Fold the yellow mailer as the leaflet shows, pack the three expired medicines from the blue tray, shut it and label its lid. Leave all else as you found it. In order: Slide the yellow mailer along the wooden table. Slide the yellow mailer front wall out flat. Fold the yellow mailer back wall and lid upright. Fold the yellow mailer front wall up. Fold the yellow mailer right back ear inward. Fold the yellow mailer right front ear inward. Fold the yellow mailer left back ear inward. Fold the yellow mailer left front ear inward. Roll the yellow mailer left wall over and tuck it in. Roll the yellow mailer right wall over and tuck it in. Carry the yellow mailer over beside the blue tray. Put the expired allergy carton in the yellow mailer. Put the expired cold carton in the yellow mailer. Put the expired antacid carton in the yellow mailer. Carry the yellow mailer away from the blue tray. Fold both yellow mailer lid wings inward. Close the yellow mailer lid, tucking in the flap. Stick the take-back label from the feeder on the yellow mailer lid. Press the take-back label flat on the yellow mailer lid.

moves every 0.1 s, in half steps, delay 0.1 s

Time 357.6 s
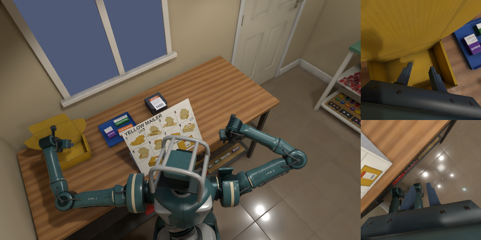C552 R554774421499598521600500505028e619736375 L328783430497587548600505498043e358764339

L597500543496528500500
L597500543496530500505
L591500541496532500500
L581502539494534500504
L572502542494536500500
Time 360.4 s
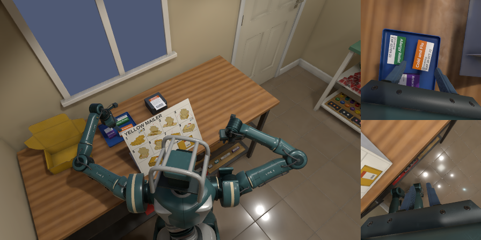C552 R554774421499598521600500505028e619736375 L392788467531594516547500412073e368760386

L490526584499492502500
L492540564501492503500
L494552541502494501500
L495550517502496501500
L498540506502498501497
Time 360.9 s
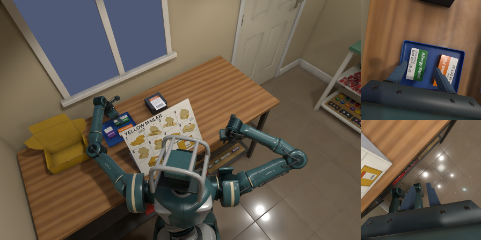C552 R554774421499598521600500505028e619736375 L390796486530594518552499415069e380760402

L500532500
L500528500
L500520500
L500510500
hold
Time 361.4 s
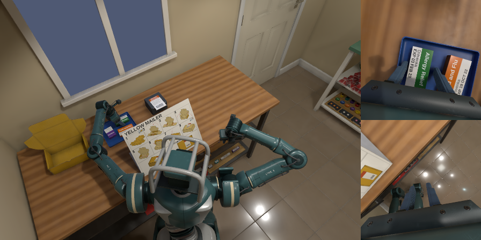C552 R554774421499598521600500505028e619736375 L390805487529594519553500415066e379764401

hold
L500500500500500500496
L499500502
hold
L500500500500500500496
hold
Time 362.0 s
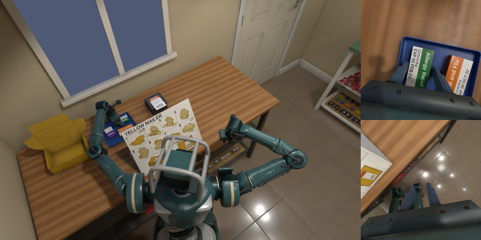C552 R554774421499598521600500505028e619736375 L390805487529594519553500415062e379764401

L500500500500500500496
hold
L500500500498500499496
hold
L500500500500500500496
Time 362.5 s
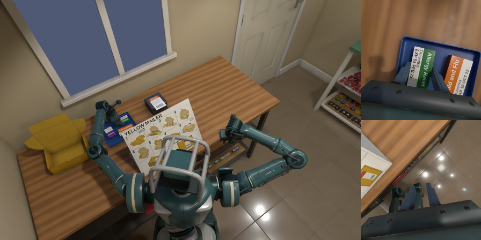C552 R554774421499598521600500505028e619736375 L390805487529594518553500415050e380764402

hold
L498500499500500500496
hold
hold
L501470498
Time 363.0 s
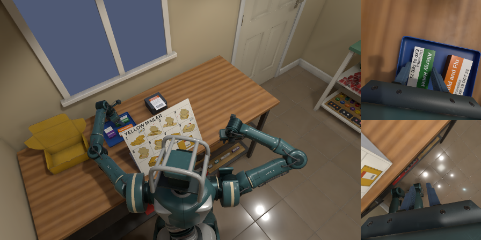C552 R554774421499598521600500505028e619736375 L390805487530594518553500415049e380764402

L498440495
L484428485502496501500
L469434475500488500500
L466448471500478500500
L470466473500470500500
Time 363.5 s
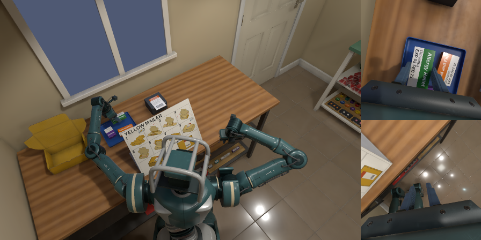C552 R554774421499598521600500505028e619736375 L386792483529594520556500417049e378759399

L472474472500464500500
L471478469500464500500
L470480467500464500500
L470484467500464500500
L473490465500464500500e476496458
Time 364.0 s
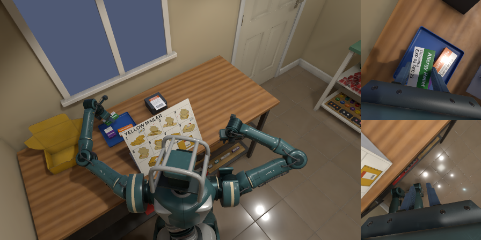C552 R554774421499598521600500505028e619736375 L378784475521594527580500440049e370758388

L475496464500464500500e476496452
L479498461500464500500
L480500458500464500500
L483500457500464500500
L486498454500464500500
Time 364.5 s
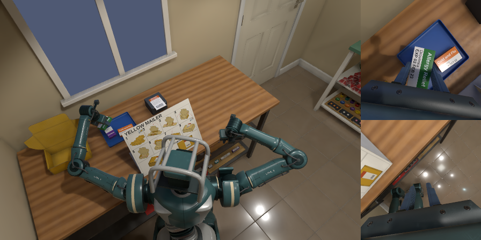C552 R554774421499598521600500505028e619736375 L372783465510594533595500470049e363758375

L489498452500464500500
L487500452500464500500
L486500454500464500500
L485500455500466500500
L480500458500464500500
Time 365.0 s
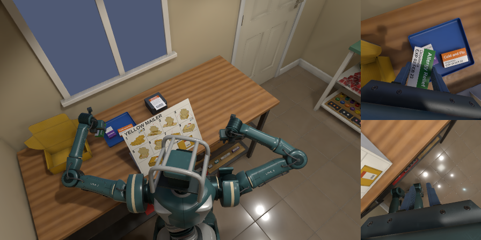C552 R554774421499598521600500505028e619736375 L368783452498594534600500504049e359760363

L475500460500464500500
L458498453500470500500
L439496443500476500500
L424492437498480499500
L418490441498482499500
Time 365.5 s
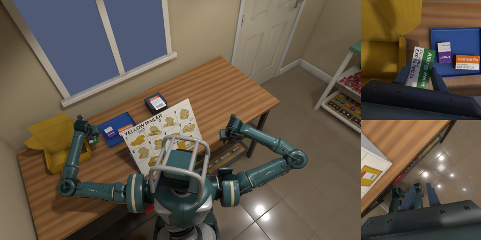C552 R554774421499598521600500505028e619736375 L357782439488594533594500534049e358762352

L419490448500484500500
L425490457500486500500
L448492473
L473496487499496502500
hold
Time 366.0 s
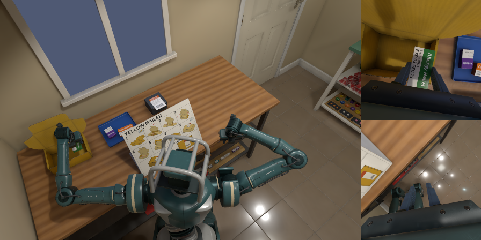C552 R554774421499598521600500505028e619736375 L338780427485594531589499546049e358763344

L498500499
hold
hold
L470526505
L445554513
L457580515500498500500
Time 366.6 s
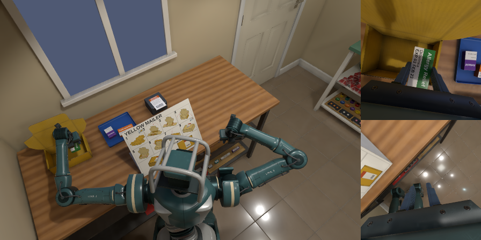C552 R554774421499598521600500505028e619736375 L334782427484594530589500546049e358763343

L485588516500496500500
L498572510
L501548503
L501536498
L501530498
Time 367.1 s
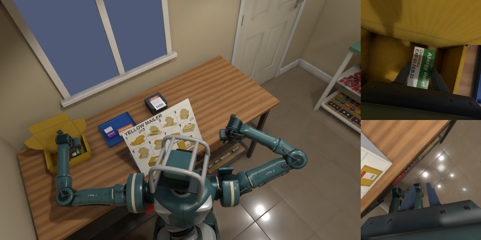C552 R554774421499598521600500505028e619736375 L328801430484594530587500548049e358764342

L500520500
L501508503
L502502501
hold
hold
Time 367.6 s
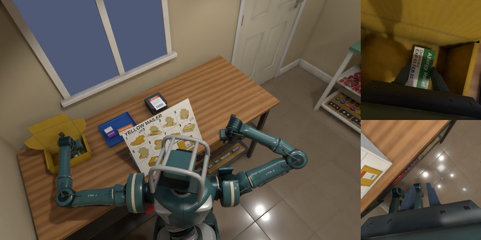C552 R554774421499598521600500505028e619736375 L328806430484594530587500549049e358764341

L498500499500500500511
hold
L500500500
hold
L500496500
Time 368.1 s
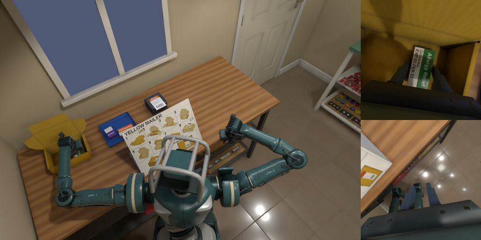C552 R554774421499598521600500505028e619736375 L328806430484594530587500549060e358764341

L500476500
L501450498
L506424490
L516412483
L539426500500506500500
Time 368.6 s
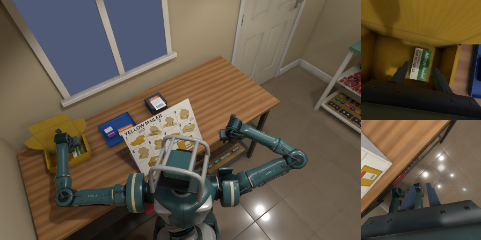C552 R554774421499598521600500505028e619736375 L329793428484594530588500548060e358763342

L561450526500512500500
L576474547500514500500
L583488557500512500500
L583496557500514500500
L576498552500518500503
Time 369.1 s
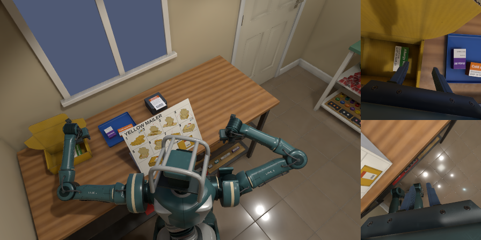C552 R554774421499598521600500505028e619736375 L348783438487594532592500539060e358762349

Re501500498 L557500540500526500500e503490531
L540502529500534500500
L533498524501538498500
L533502524499538497500
L533500524500536500500
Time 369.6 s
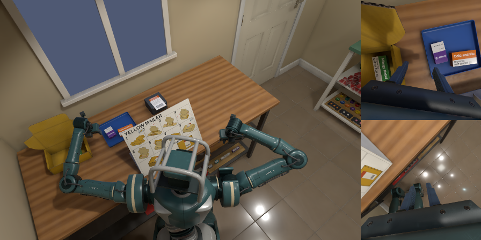C552 R554774421499598521600500505028e619736375 L362783447496594534599500511063e359761358

L532500522500536500500
L533500520500538500503
L532500522500538500500
L535500520500536500500
L535502520500536500500
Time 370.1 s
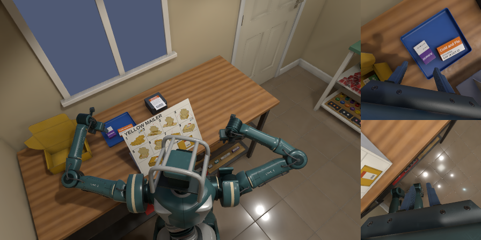C552 R554774421499598521600500505028e619736375 L371782453508594533597500476066e360760364

L534502518500536500500
L534504518498536499500
L534504518498536499500
L535506516500538500503
L533508515501538498500
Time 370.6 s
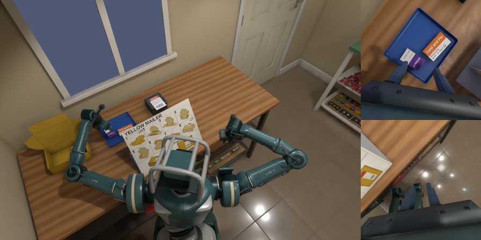C552 R554774421499598521600500505028e619736375 L380783458519594528583500444066e362759371

L533510515501536498504
L533512515500536500500e510494528
L533512513499536502500
L532512513500534500500
L528512511500530500500
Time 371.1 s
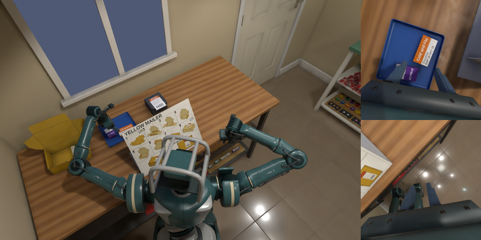C552 R554774421499598521600500505028e619736375 L390786461527594520559500419070e364759378

L519508507500520500500
L509502504500510500500
L504500501
hold
hold
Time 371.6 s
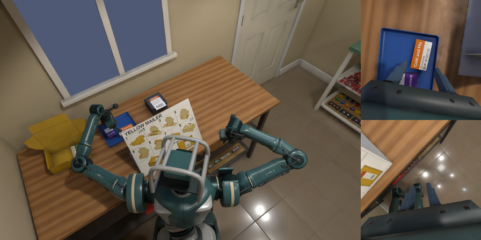C552 R554774421499598521600500505028e619736375 L393788463530594516547500412070e366759382

hold
L523522513500500500504
L544544524
L536550519
L514544508
L502538501
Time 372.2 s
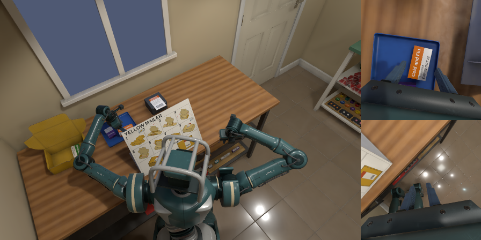C552 R554774421499598521600500505028e619736375 L399794466530594516547500412074e367761385

L500534500
L498530499
L498526499
L500518500
hold
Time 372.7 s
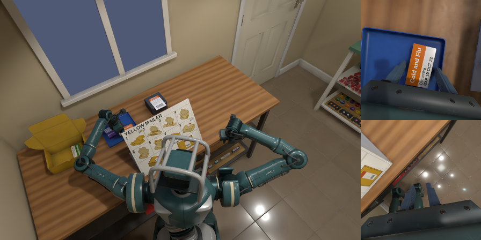C552 R554774421499598521600500505028e619736375 L400804466530594516548500412074e367764384

L500502500
hold
hold
L501500498500500500496
hold
L501500498500500500496
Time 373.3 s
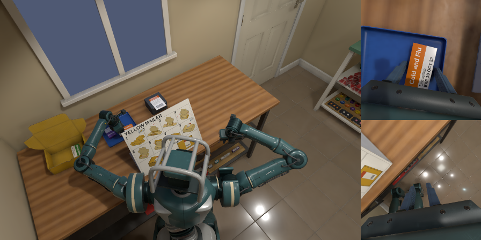C552 R554774421499598521600500505028e619736375 L400805466530594516548500412070e367765384

L500500500500500500496
L500500500500500500496
L500500500500500500496
L500500500500500500496
L500500500500500500496
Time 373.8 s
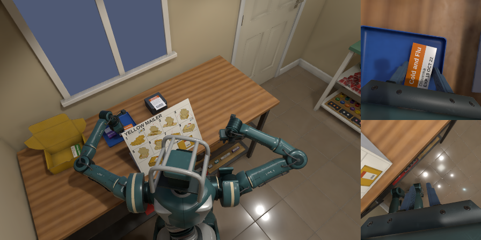C552 R554774421499598521600500505028e619736375 L400805466530594516548500412059e367765383

L500500500500500500496
L500500500500500500496
L500500500500500500496
hold
L500500500500500500496
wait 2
L500472500
L496444500
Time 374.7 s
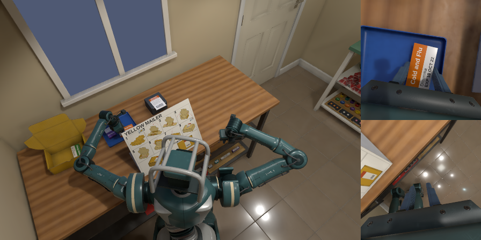C552 R554774421499598521600500505028e619736375 L400805466530594516548500412055e367765383

L480428492500498500500
L464430481500492500500
L459446479500480500500
L462468481500470500500
L462478483500466500500
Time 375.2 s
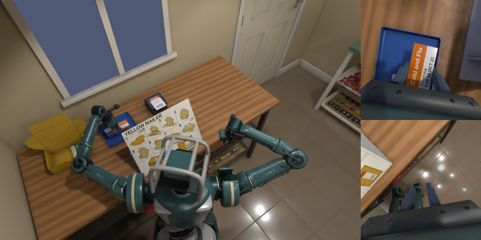C552 R554774421499598521600500505028e619736375 L394790464529594518552500414055e366760381

L460478482500464500500e487490467
L458482481500464500500
L456484480500464500500
L457488478500464500500
L457492478500464500500
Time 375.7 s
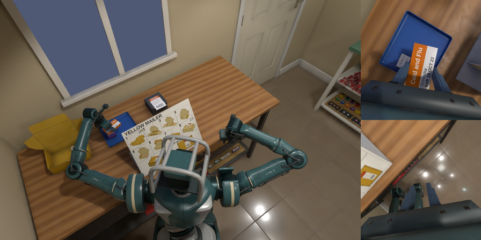C552 R554774421499598521600500505028e619736375 L382784458521594527579500438055e362759372

L458498477500464500500
L459500477500464500500
L459500477502464501500
L458500475502464501500
L459500473500464500500
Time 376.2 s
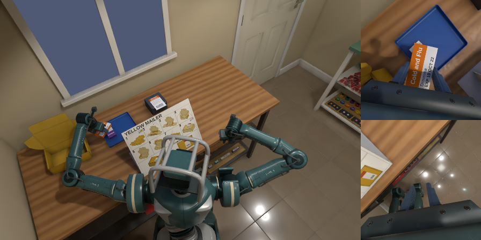C552 R554774421499598521600500505028e619736375 L371783452511594533595500469055e360760364

L459500473500464500500
L459498473500464500500
L457498472500464500500
L451500467499466502500
L443500460499466502500
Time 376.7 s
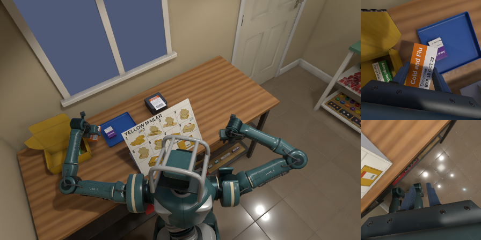C552 R554774421499598521600500505028e619736375 L359783445499594535600499503055e358761356

L430498448500468500500
L420496440500472500500
L416494436500472500500
L417490437500472500500
L420490440499472502500
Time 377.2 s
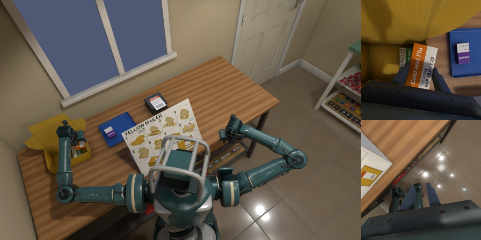C552 R554774421499598521600500505028e619736375 L339782431489594533595500532055e358763345

L431490447499476502500
L454494464500484500500
L477496482500492500500
hold
hold
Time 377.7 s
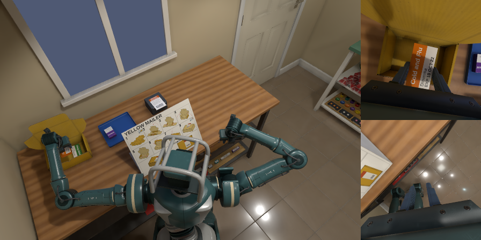C552 R554774421499598521600500505028e619736375 L324780419484594530587500548055e358763340

L500500500
hold
L494502500
L460518497
L429538495
L442568500e497506501
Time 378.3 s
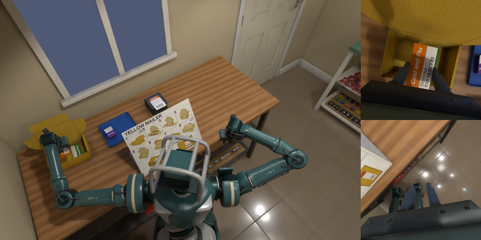C552 R554774421499598521600500505028e619736375 L320781419483594530587500549055e358763341

L474588505e499510487
L492580503e501508481
Re502500501 L499560502e501506486
L500544500
L502532501500502500500
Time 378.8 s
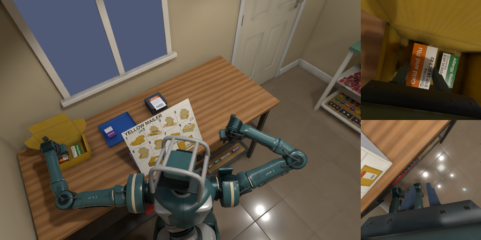C552 R554774421499598521600500505028e619737375 L312800419483594530587500549055e358765339

L501520498
L500510500
hold
hold
hold
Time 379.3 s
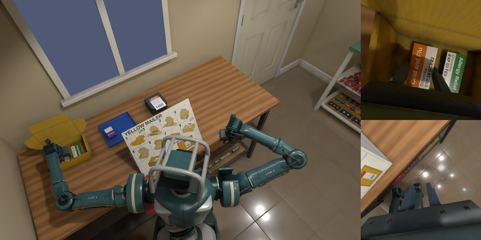C552 R554774421499598521600500505028e619736375 L312805420483594530588500548055e358765338

L500500500500500500511
hold
hold
hold
L500486500
L500462500
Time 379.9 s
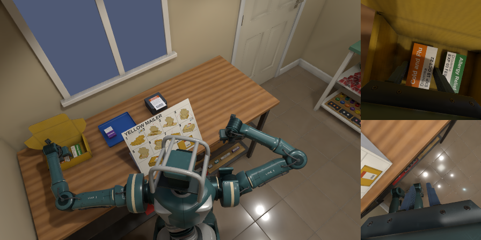C552 R554774421499598521600500505028e619736375 L312805420483594530588500548066e358765338

L503436493
L509414482
L528418490500498500500
L552440514500496500500
L572466540
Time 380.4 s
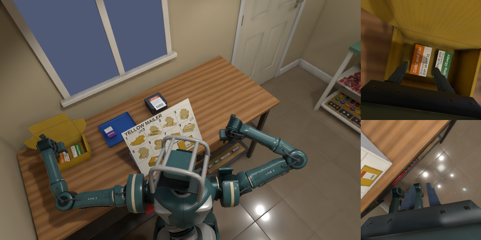C552 R554774421499598521600500505028e619736375 L315788417483594530587500549066e358764339

L582484554500498500500
L587494558
L588496561500498500500
L588496561
L588498561501498498500
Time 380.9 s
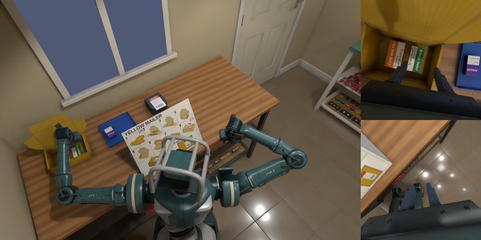C552 R554774421499598521600500505028e619736375 L337783431482594530586500551066e358763346

L587500563501498498500
Re499500502 L586500565501498498500e506484561
L585500562500496500500
L586500560502496501500
L584514555501496498500
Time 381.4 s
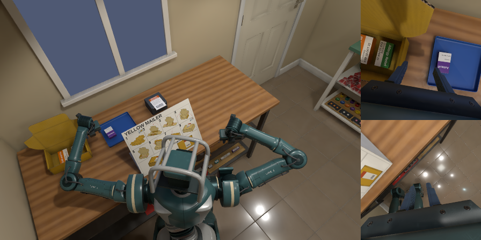C552 R554774421499598521600500505028e619736375 L361782447482594529585500553066e359760362

L578526546501496498500
L560526533
L534516518
L512508507
L504502501500500500500
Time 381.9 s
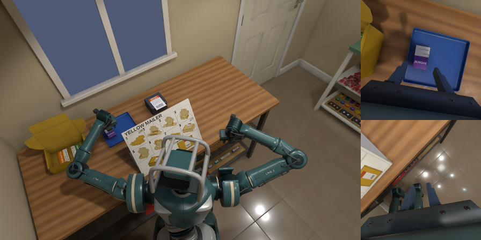C552 R554774421499598521600500505028e619737375 L379787458481594528583500555066e363759374

hold
L500500500
hold
L494514509500496500500
L482538523500488500500
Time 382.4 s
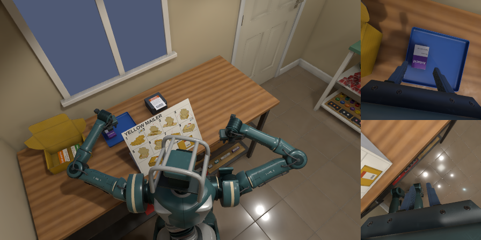C552 R554774421499598521600500505028e619737375 L379788458481594528583500555066e363759375

L481552525500488500500
L490546513
L499534502
L500530500
L500530500
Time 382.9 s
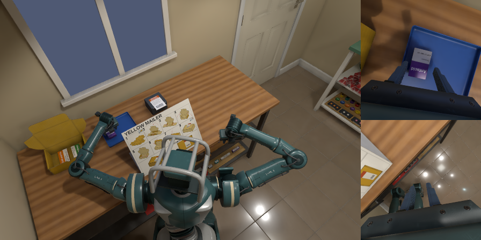C552 R554774421499598521600500505028e619737375 L377799462479594527579500561066e363762376

L500528500
L501522498
L500512500
L498506499
hold
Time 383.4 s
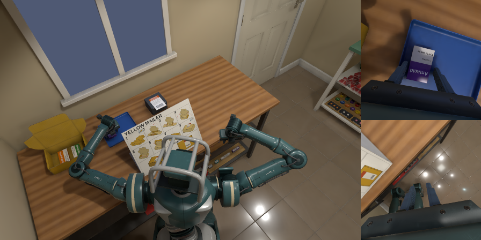C552 R554774421499598521600500505028e619737375 L377805462479594527579500561066e363764376

L500500500
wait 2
L498500499500498500496
L497500497
L497500497500500500500
L500500500500502500496
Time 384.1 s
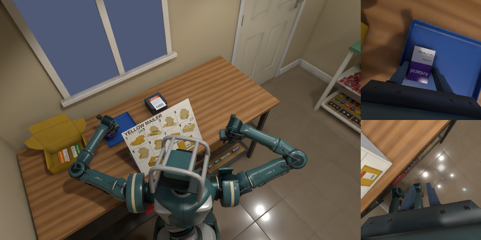C552 R554774421499598521600500505028e619737375 L376805462479594527579500562062e363764375

hold
L500500500500500500496
hold
L500500500500500500496
hold
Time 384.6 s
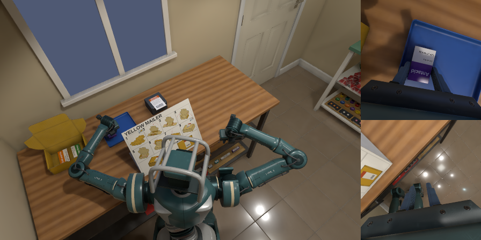C552 R554774421499598521600500505028e619737375 L376805462479594527579500561054e363764375

L500500500500500500496
hold
L500500500500500500496
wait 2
L502474501e503484503
L502446501
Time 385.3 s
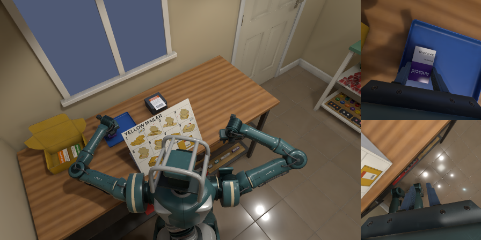C552 R554774421499598521600500505028e619737375 L376805462479594527579500561049e363764375

L502426490
L496422477
L470428467500506500500
L445444461500512500500
L429468452500514500500
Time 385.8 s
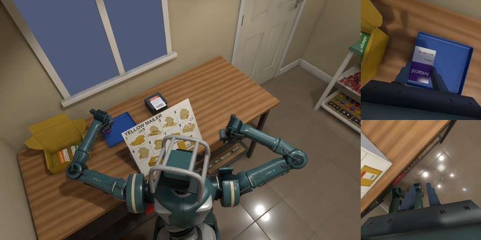C552 R554774421499598521600500505028e619736375 L372786456480594528581500558049e362759373

L425486444498514499500
L428496439499512502500
L431498436499510502500
L432496434
L430494433
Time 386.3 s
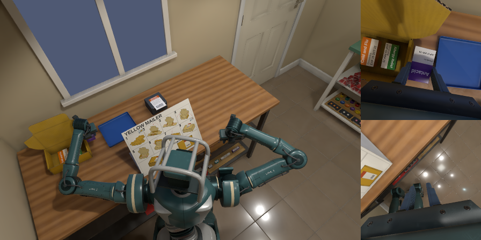C552 R554774421499598521600500505028e619736375 L352782441483594530587500549049e358761356

L434490439
L442486447
L460490465
L481494482
L494498493
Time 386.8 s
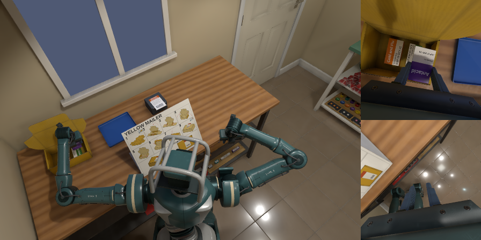C552 R554774421499598521600500505028e619736375 L338780427483594530587500548049e358763344

hold
hold
L470522505
L444546510
L456564508
